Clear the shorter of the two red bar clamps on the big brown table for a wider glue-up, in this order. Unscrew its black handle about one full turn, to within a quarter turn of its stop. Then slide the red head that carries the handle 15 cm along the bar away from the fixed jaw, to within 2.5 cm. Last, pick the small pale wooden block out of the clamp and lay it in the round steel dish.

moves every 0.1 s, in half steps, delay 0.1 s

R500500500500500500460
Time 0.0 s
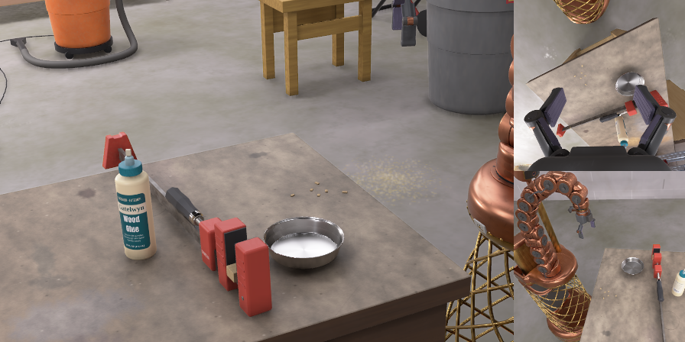C526 R561608613500600500500500400096e614549636

R481510499498506501460
R454524495497514504460
R427538491495524507460
R415546488494528510500
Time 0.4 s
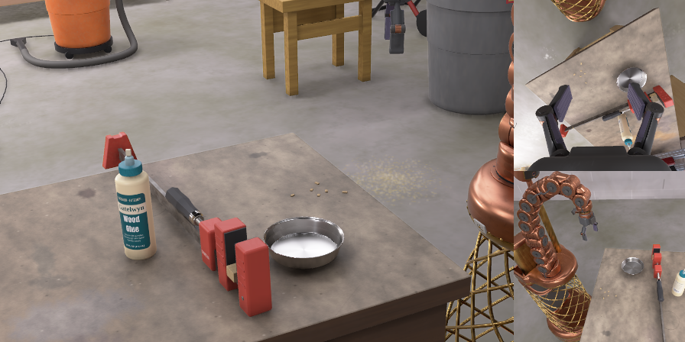C526 R557610612499600499495499400082e611550635

R407548490494530510500
R404550489494532510500
R403550487493532513500
R406550488493532513500
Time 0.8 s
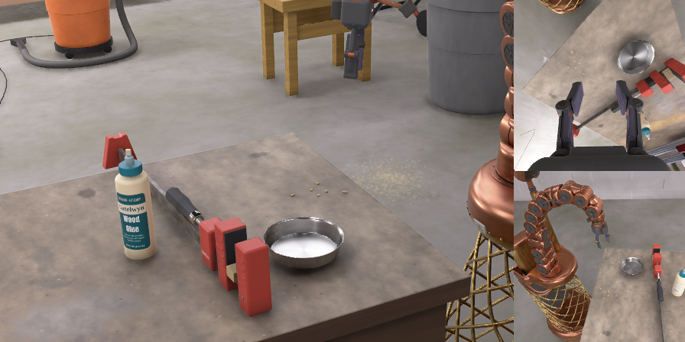C526 R535622609492600496471494404049e597555632

R404552489493532513500
R405552491493532513500
R406550488493530513500
R406552488492530511500
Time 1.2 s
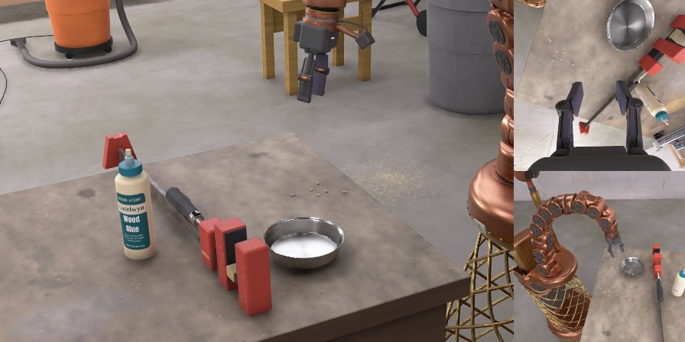C526 R515633607484599495451487414049e583562628

R406550488493532513500
R404552489493532513500
R404550489493532513500
R404550489493532513500
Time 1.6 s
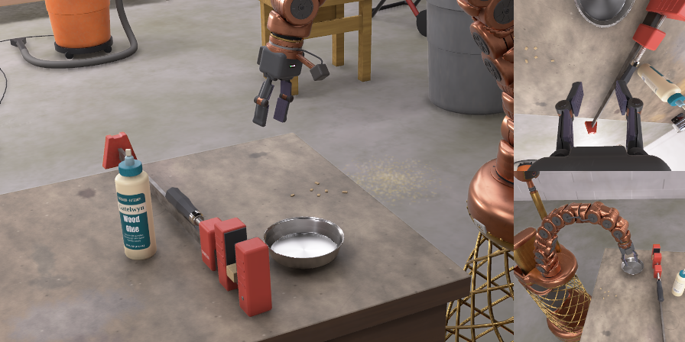C526 R495643605476597495434480427049e569572625

R411548490493532513500
R420546490491534514500
R428542492491534514500
R437540492492530511500
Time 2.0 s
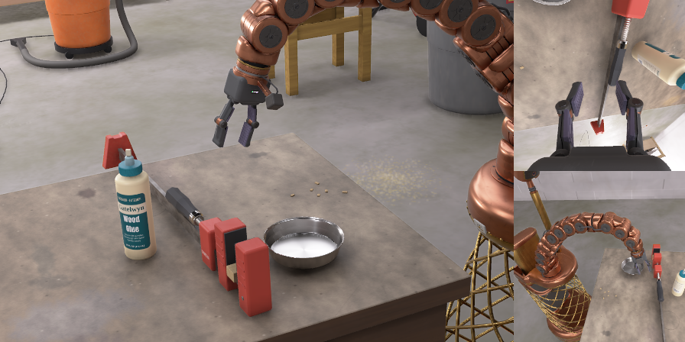C526 R477653603468595497421471446049e555583622

R439544491497520506500
R437552492500510500500
R437562492503504496500e432578486
R447558494504500495500e440578484
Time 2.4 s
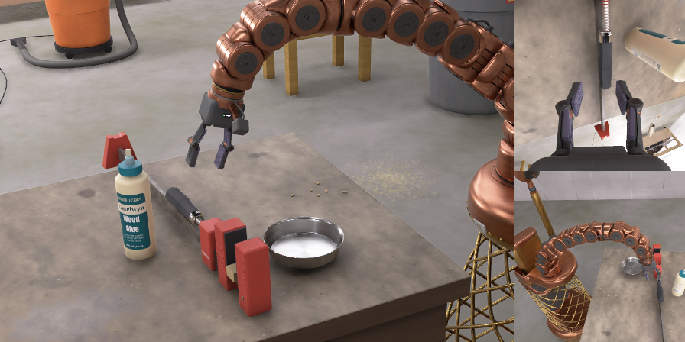C526 R464663601466594500415469457049e544596620

R466548495504500495500
R484526499
hold
R502496499
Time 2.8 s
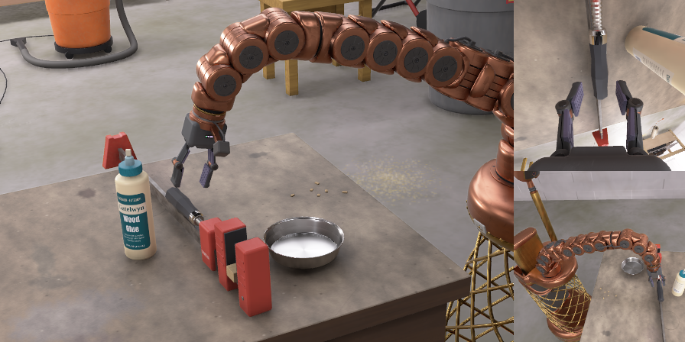C526 R458672601469595502414473457049e533609617

hold
R500502500500500500494
R492524502
R480552501
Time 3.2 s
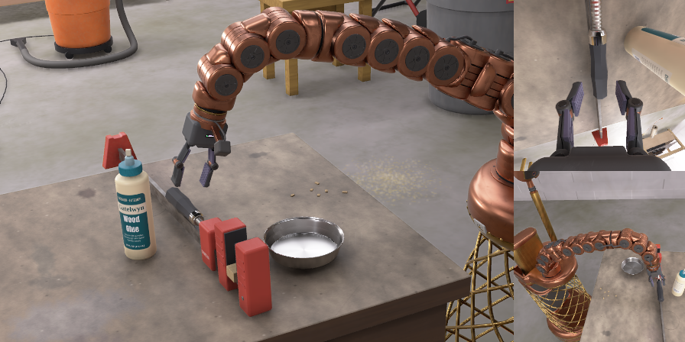C526 R458671600469595502414472457049e534609617

R478562500
R482548500
R491528500
R496512500
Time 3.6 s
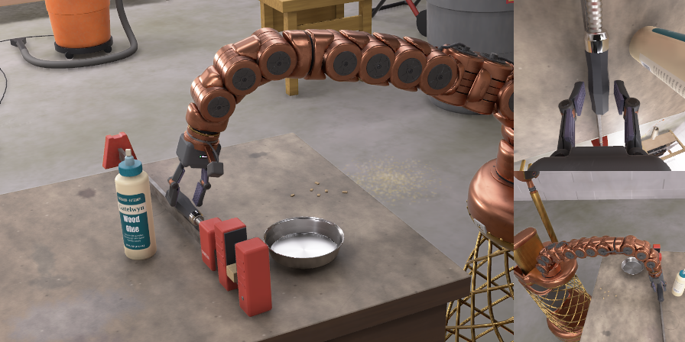C526 R454683601469595502414473457043e530617617

R500500500
hold
hold
R500500500497500504483
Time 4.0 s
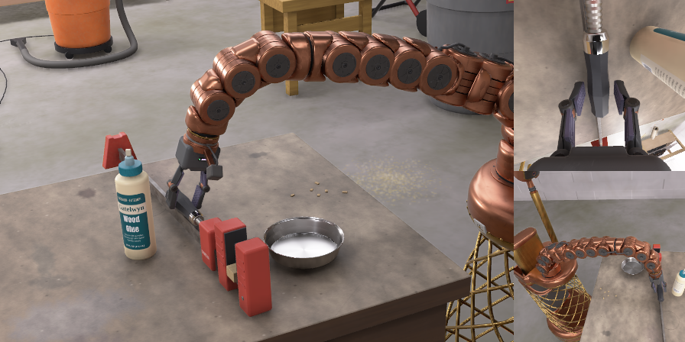C526 R453684601469595502414472457043e530617617

R500500500495500507500
R504500503495500512500
R503498501492500515500
R503496501489500522500
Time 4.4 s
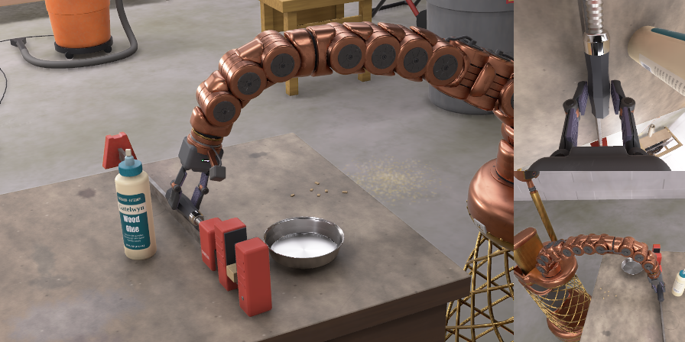C526 R454684601463593499416466458034e532614618

R504496500486500525500
R504496500485500528500
R505498502484502531500
R506498503483502532500e539486506
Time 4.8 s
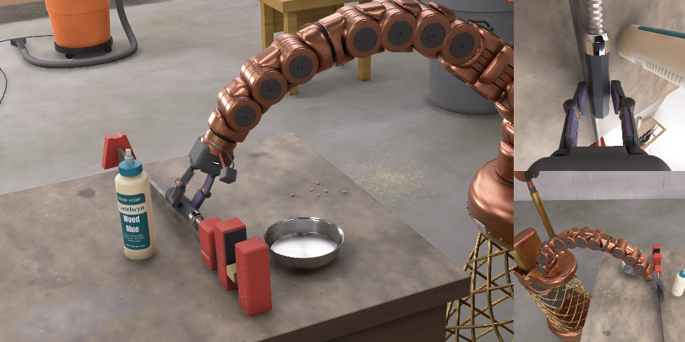C526 R454684601445583490425446463034e540607621

R505498504484502533500
R505498504484504533500
R506498503484504533500
R506498503484504533500e509520534
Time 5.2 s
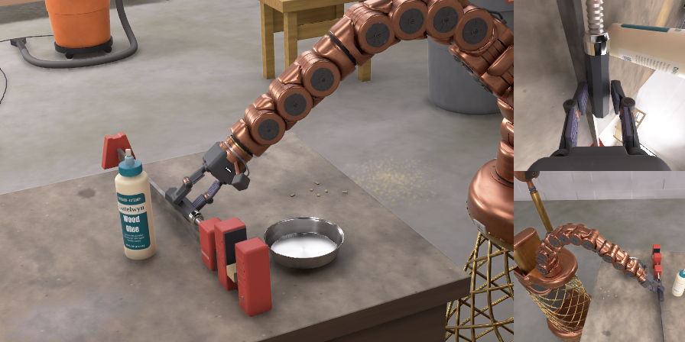C526 R454685601425564481442423472034e546606624

R505500502485504532500
R503500501487504527500
R503498501492502515500
hold
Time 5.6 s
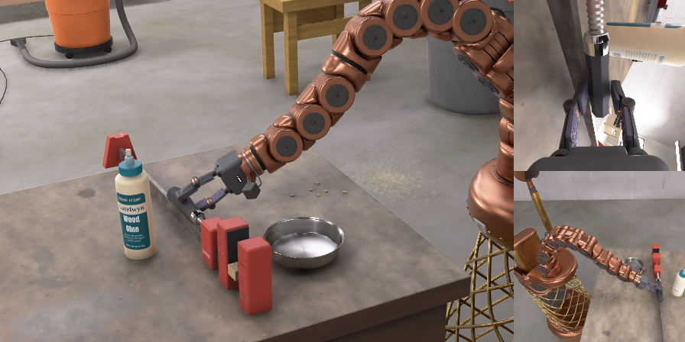C526 R455685602414545477458411481034e547612631

hold
R496498500501500497510
R497498499503500494508
R499496498503500492500
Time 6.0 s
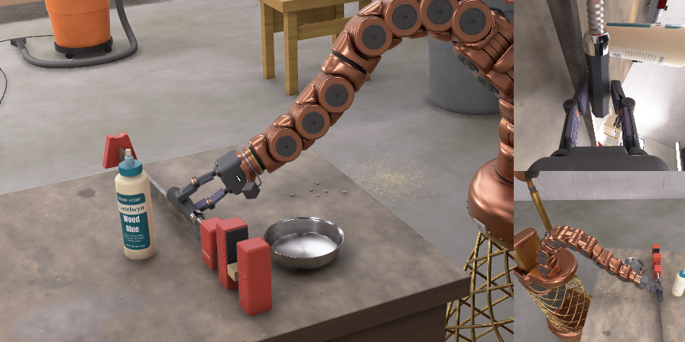C526 R455685601415546477457412481036e547612632

R498496501504500491500
R496496502508496480500
R496496502514494470500
R498496501515494463500
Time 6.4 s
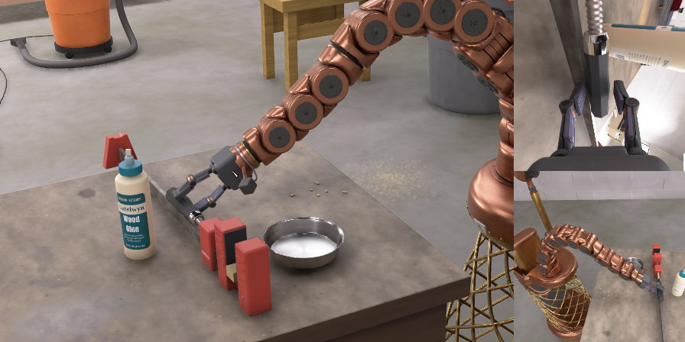C526 R455685601421557478448418476042e547609630

R497494499515494463500
R497496499515496463500
R497500499515496465500
R498500496515496465500
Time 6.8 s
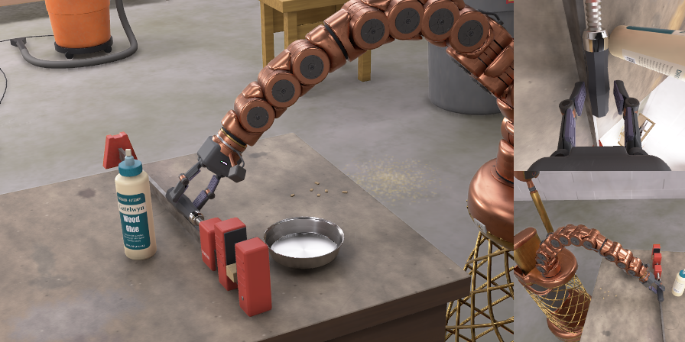C526 R455684601437575482432435467042e544604625

R496496497516498467500
R497498499515500472500
R496502500513500477500e465530480
R496500502513500477500
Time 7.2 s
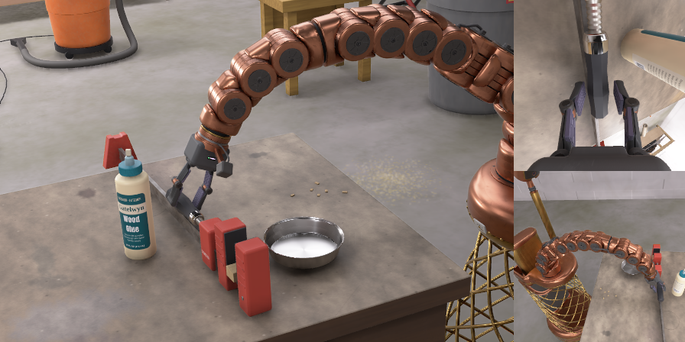C526 R454683601458590491419458459042e537608622

R498504501510500481500
R497502504
R500500500502500499500
hold
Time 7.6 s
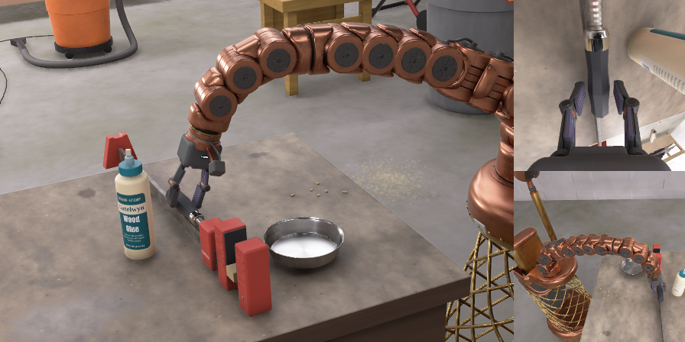C526 R454683601467594496415468457042e531614619

R500500500
R500500500498500501483
R500500500498500505500
R501500502496500509500
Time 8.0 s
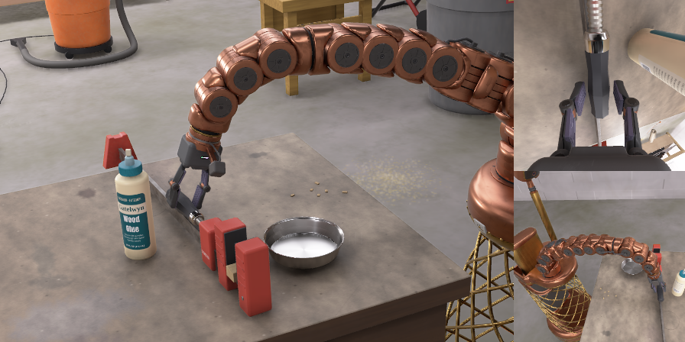C526 R454684601467594496415468457042e531614619

R501498502494500510500
R501498502493502513500
R501498502491502518500
R501500502488502524500
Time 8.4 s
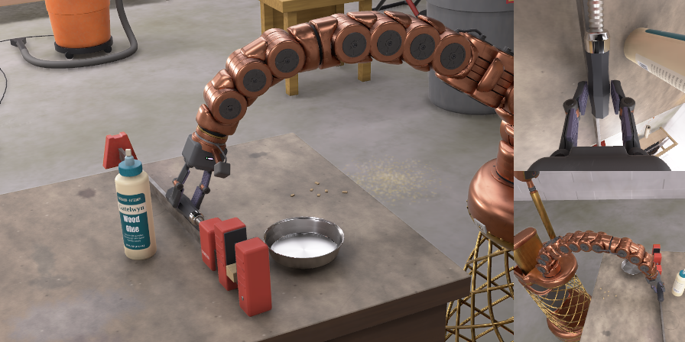C526 R454684601458590492419459459034e535610620

R504500503485502528500
R504500503484502529500
R504500503484502529500
R504500503485502528500
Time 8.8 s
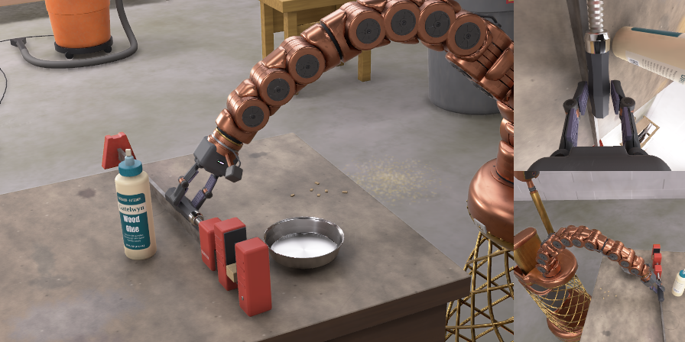C526 R454684601439577483430437465034e542605625

R504500503485504528500
R504502503486504530500
R504502503486506530500
R504502503487506527500
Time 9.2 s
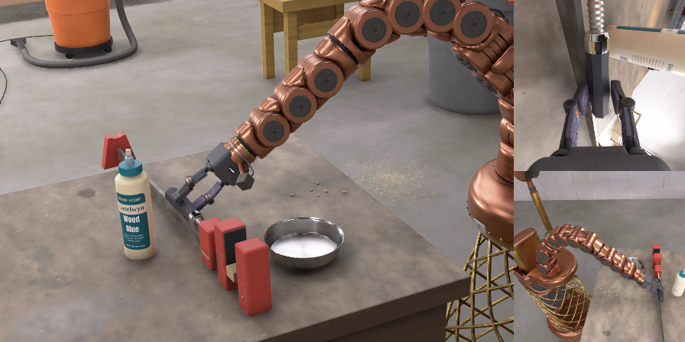C526 R455685601422559476447419474034e546607630

R504500503491504518500
R504498503497502506500
R501498502
hold
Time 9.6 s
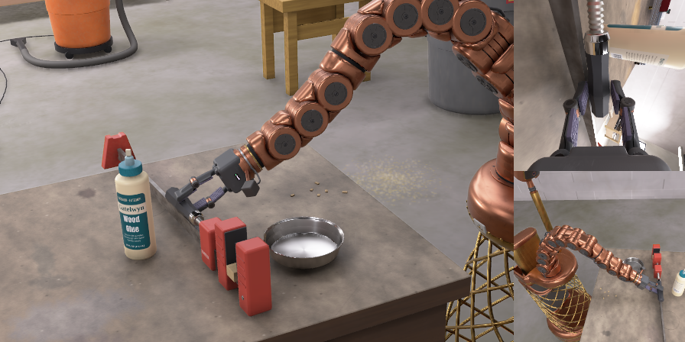C526 R455685601416548475456412480034e547611631

hold
R501498502502500495510
R501498502503500489509
R501496502505500488500
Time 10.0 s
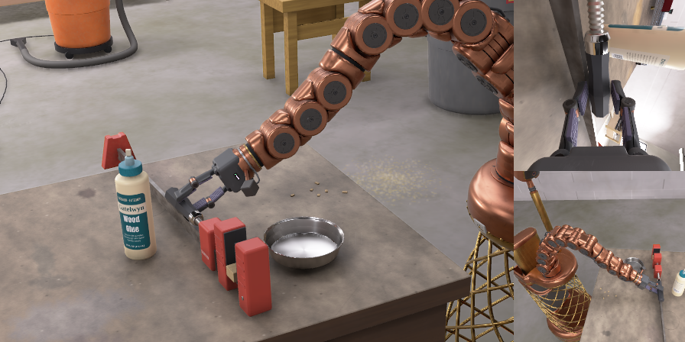C526 R455685601416549476455413479035e547610631

R501498502505498488500
R500498500509496479500
R497496499513496468500
R495494498515496465500
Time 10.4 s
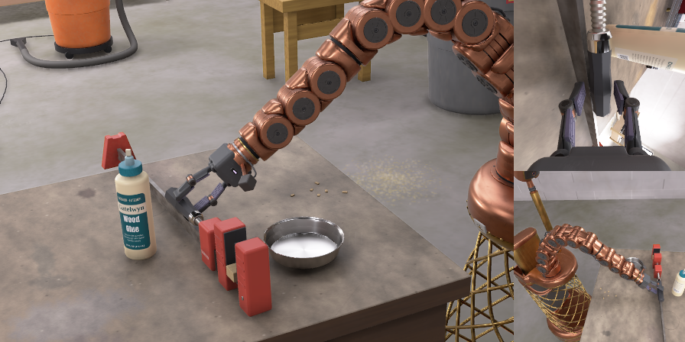C526 R455685602424561477444421473043e547607630

R497498499517498464500
R496498500517498464500
R496500497517498464500
R496498500515498468500
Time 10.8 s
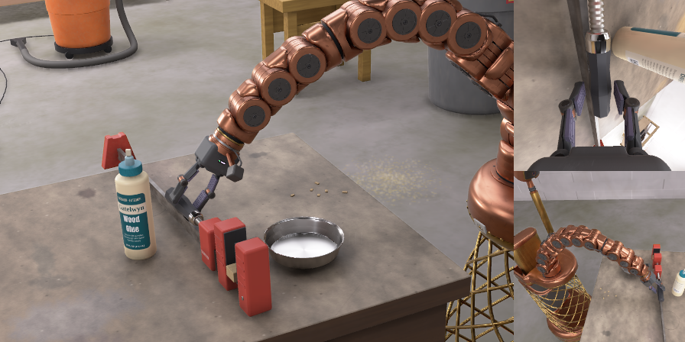C526 R454684601444581485427442464043e543604625

R496498497515498472500
R495500498514500475500
R495498498512500480500
R496502502509500482500
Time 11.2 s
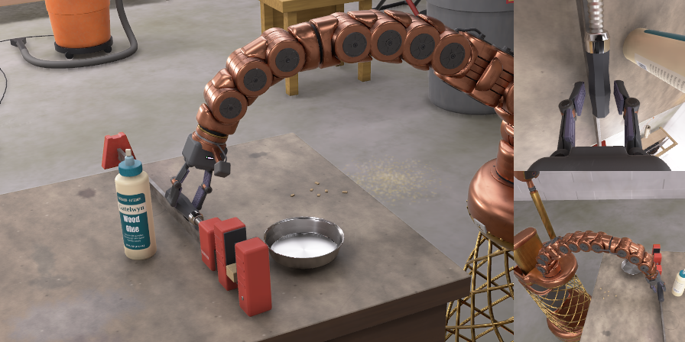C526 R454684601461592493417462458043e535609621

R496500500510500484500
R497504499509500486500
hold
R501500502501500497500
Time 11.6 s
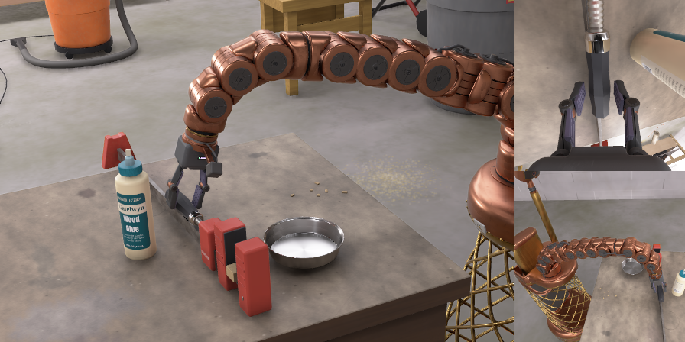C526 R454684601471596499414474456043e529618618

R500498500
hold
R500500500500500500482
R501500502497500504500
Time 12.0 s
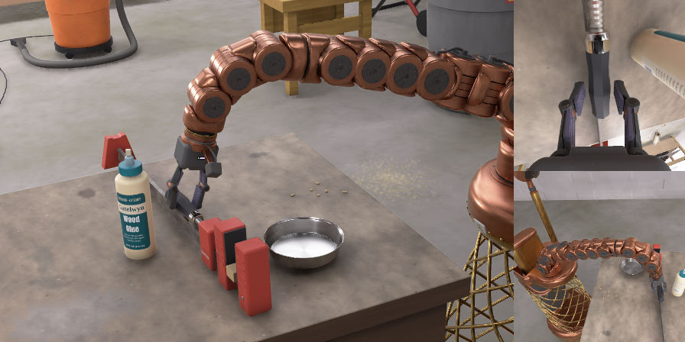C526 R454684601472596499414474456043e528619618

R501500502495500507500
R501498502494500510500
R504498503495500512500
R504498503492502515500
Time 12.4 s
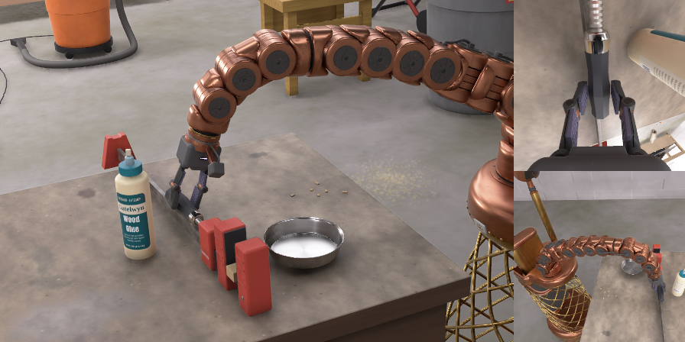C526 R453684601466594496416468457034e531615619

R504500503490502519500
R504500503489502522500
R504500503486502525500
R505500504485502528500
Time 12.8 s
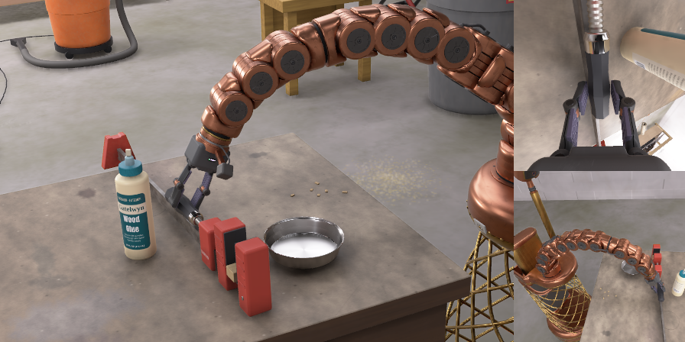C526 R454684601452587489422452461034e537608622

R506502503484502531500
R506502503484504533500
R505502502485504532500
R505502502486504530500
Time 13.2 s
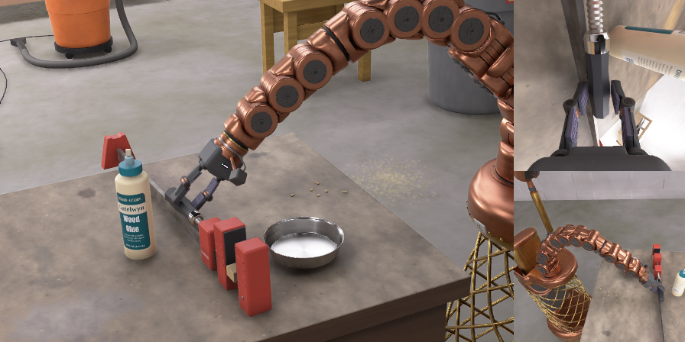C526 R454685601431570480437429469034e544605626

R505504502485506532500
R505504502485506532500
R504502503491504521500
hold
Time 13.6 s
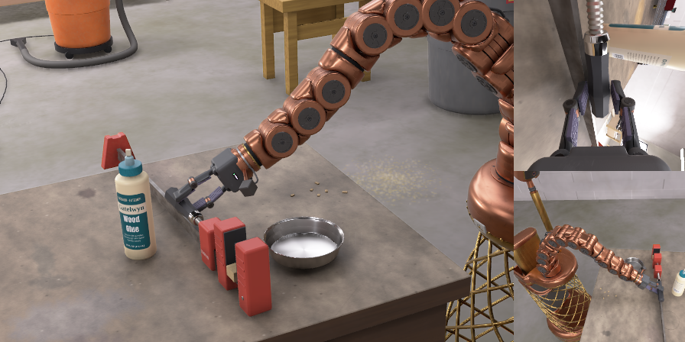C526 R455685601416548476456413480034e547610630

hold
hold
R503500501502500495510
R503500501503500489508
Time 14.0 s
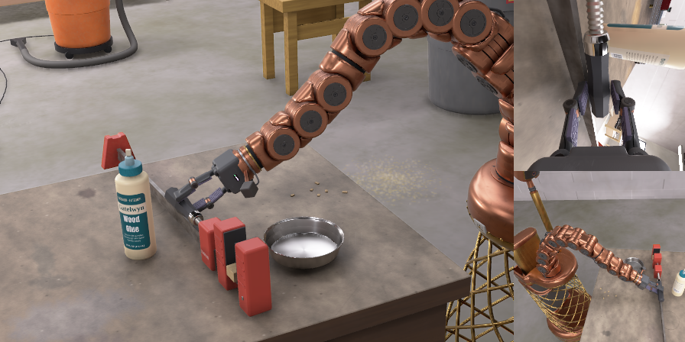C526 R455685601416548476456413480035e547611631

R503498501505498488500
R501496502505498488500
R498498501509498479500
R496496500514496470500
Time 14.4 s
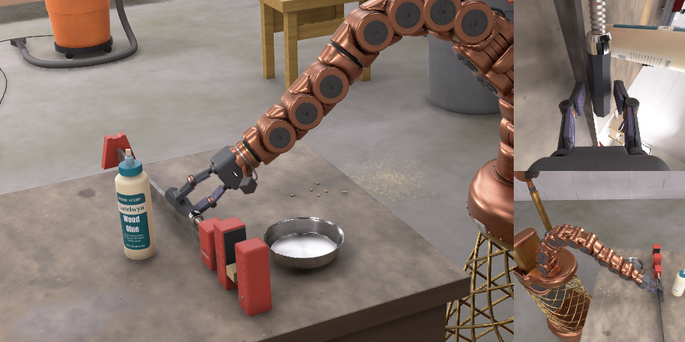C526 R455685602421557477448418476042e547608630

R495494498514496466500
R498496501515496465500
R497498499515496465500
R495498498515496465500
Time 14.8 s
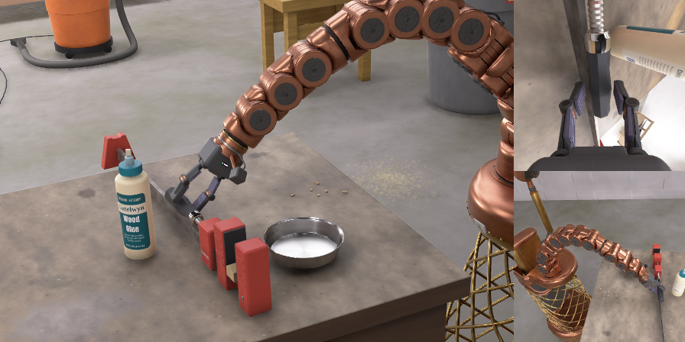C526 R455684601435574481433433467042e544605626

R495496498516498469500
R495496498516500471500
R495500498514500475500
R495500498511500478500
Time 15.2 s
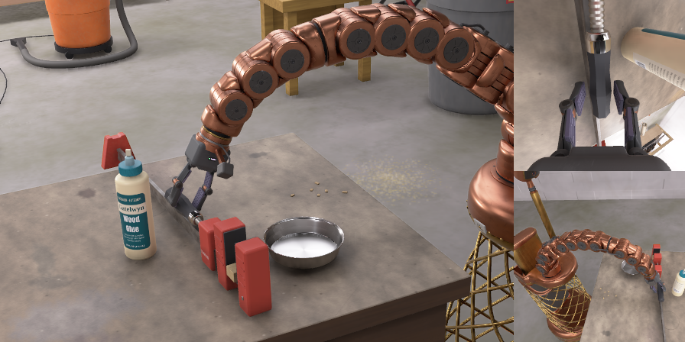C526 R454684601457590491419457459042e537608622

R496502502510498481500
R496500500510498484500
R498502501505500488500
hold
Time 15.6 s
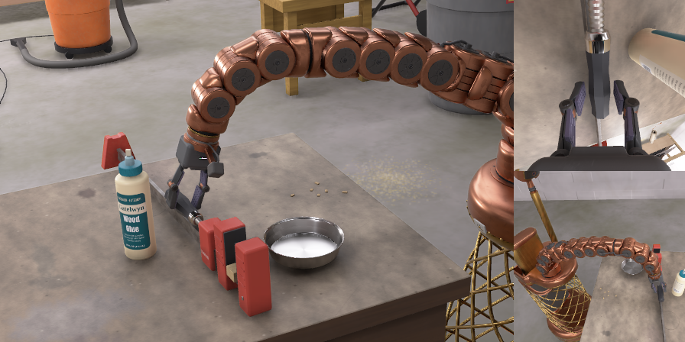C526 R453684601469595497415471456042e530616619

hold
hold
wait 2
R499498498498500505482
R500498500496500509500
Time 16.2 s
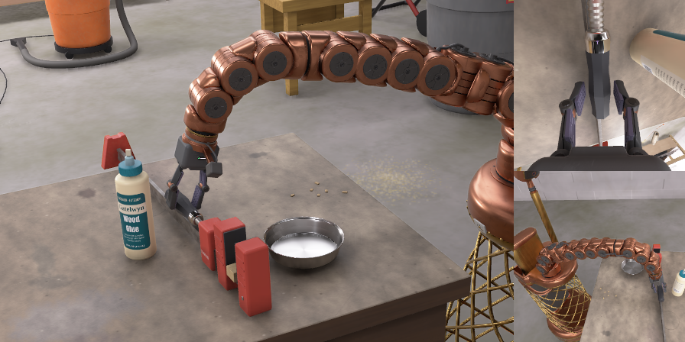C526 R453684601470595498414472456042e529618619

R504500503496500509500
R501500502495500512500
R501500502490500516500
R501500502489500522500
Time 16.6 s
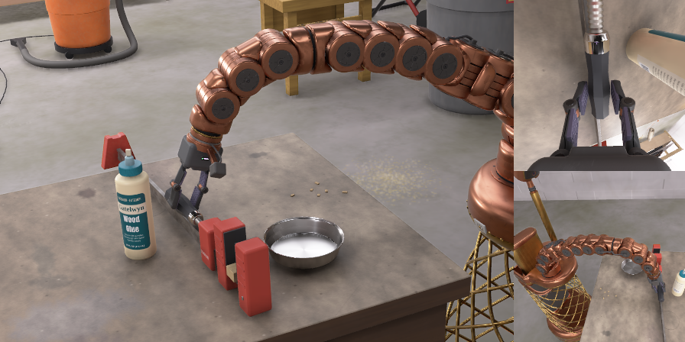C526 R453684601463593495417465457034e532612620

R504500503488502524500
R504500503486502530500
R504502503485504532500
R505502502485504532500
